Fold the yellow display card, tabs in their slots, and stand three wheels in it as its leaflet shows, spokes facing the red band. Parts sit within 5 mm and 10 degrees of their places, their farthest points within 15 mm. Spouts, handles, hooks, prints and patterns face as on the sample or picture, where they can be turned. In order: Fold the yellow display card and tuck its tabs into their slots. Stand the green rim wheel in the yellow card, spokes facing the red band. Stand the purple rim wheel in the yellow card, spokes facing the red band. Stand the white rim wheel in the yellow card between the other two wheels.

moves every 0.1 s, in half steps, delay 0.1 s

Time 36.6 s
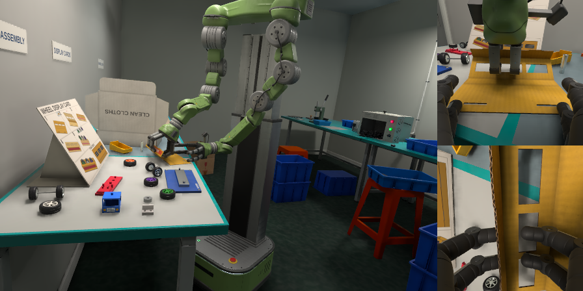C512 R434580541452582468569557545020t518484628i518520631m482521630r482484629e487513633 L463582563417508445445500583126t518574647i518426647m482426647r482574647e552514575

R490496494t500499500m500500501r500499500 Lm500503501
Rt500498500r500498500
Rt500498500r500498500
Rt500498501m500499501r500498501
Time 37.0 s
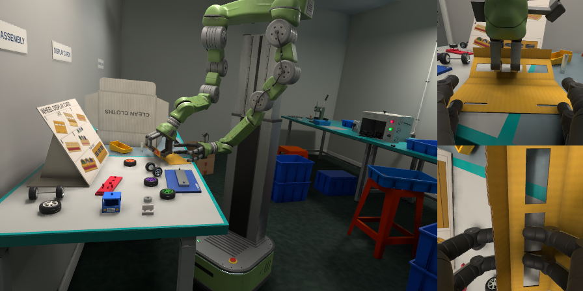C512 R433580540453583469569556545023t518483629i518522631m482522630r482483629e486513631 L463582563417508445444500583126t518574647i518426647m482427647r482574646e551514575

Rt500498501r500497501 Lm500502501
Rt500498501i500498499r500497501
Rt500498501m500499501r500498501
Rt500498501
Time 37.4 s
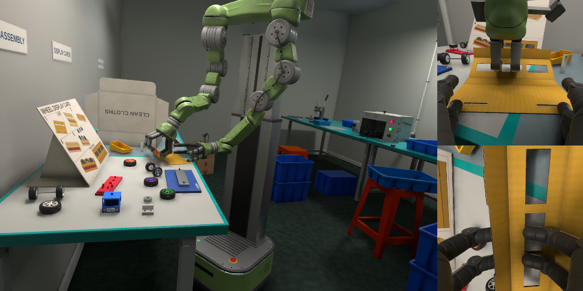C512 R433580540453583469569556545026t518480630i518522631m482521631r482480630e486513631 L463582563417508445445500583126t518574647i518426647m482426647r482574646e551513575

Lm500502500
Ri500497499
hold
R501500502494500510500
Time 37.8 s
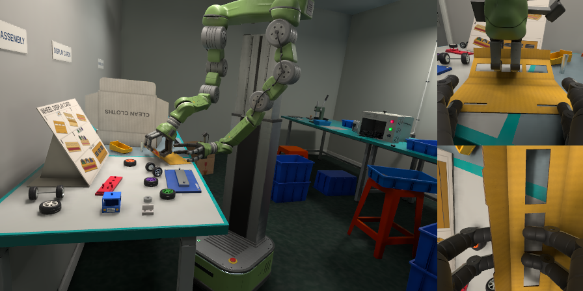C512 R433580540453583469569556545028t518479631i518522631m482521631r482479631e486513631 L463582563417508445445500583126t518574647i518426647m482426646r482574647e551513575

R505498504484500525500 Lr500501499
R511502508483500528500i500496498
R515510510487500521500t500501499
R515516510495500507500i500498499 Lm500502501r500501500
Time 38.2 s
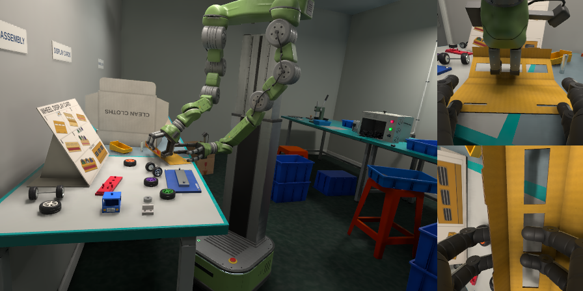C512 R434579541441571462559570539026t518478631i518520630m482519630r482478631e488514636 L463582563417508445445500583126t518574647i518426647m482426646r482574646e551513575

R513520511505500493500i500501501m500502501
R513522511513500479500i500502501r500502499
R514524513520500470500t500503499r500503499
R513520511517500477500t500505499m500501499
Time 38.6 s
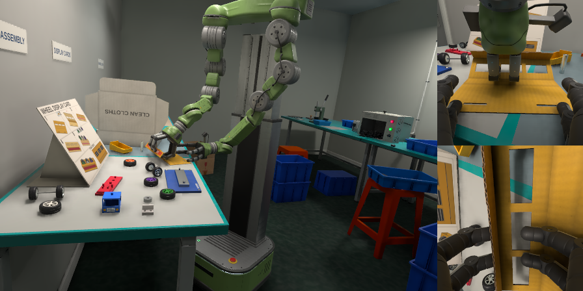C512 R437582542447577464564564542028t518476631i518520630m482521631r482476631e488514637 L463582563417508445445500583126t518574647i518426647m482426646r482574647e551513575

R509516508509500488500r500506498
Rt500508497
Rt500507497i500498499m500498499r500506497
Ri500496498m500495498r500507496
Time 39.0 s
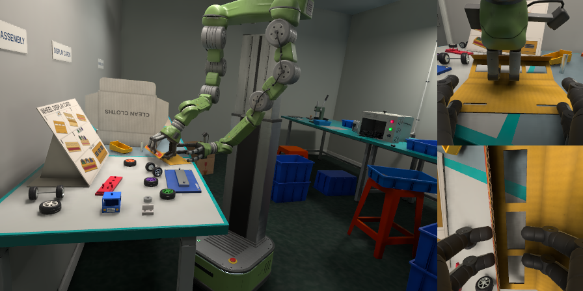C512 R437583542452582468568557545031t519474632i518520630m482521630r482474632e487514634 L463582563417508445445500583126t518574647i518426647m482426646r482574647e552513575

R504504507505500493500t500503499i500498500m500498500r500503499 Lm500503502
R500494504508500489500t500500501i500502501m500502501r500500501
R503486505508500489500t500499500i500504501m500504501r500499500
R509480508508500489500t500497500i500504500m500505500r500498500
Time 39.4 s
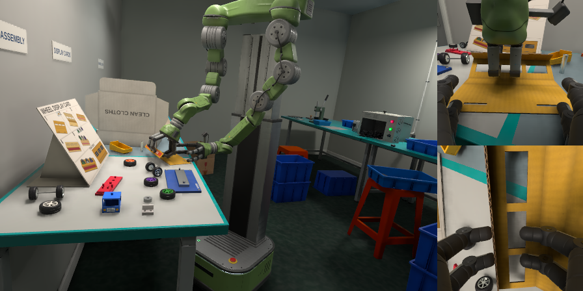C512 R437581543456585471571553547030t519473633i518519630m482520630r482473633e487513633 L463582563417508445445500583126t518574647i518426647m482426647r482574647e552513575

R520482514507500492500i500504500m500504500r500498499
R526486518504500495500t500496500i500505500m500505500r500496500 Lr500501500
R520492514503500496500t500495500i500508500m500507500r500495499
Lm500502500
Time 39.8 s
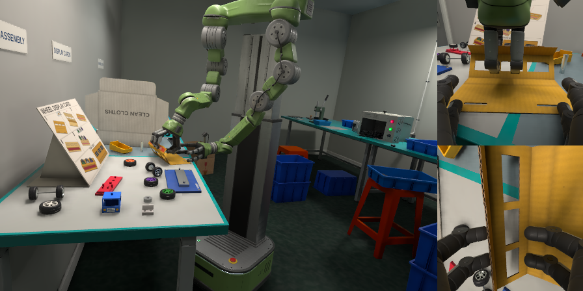C512 R442577546460588474573548548040t519469632i518525630m482525630r482469632e487511635 L463582563417508445444500583126t518574647i518426647m482426647r482574647e551513575

Rt500499498r500498498
Rr500499499
Rt500502500i500498500m500498500r500503500 Lr500501499
Rt500505500i500493498m500493498r500508499
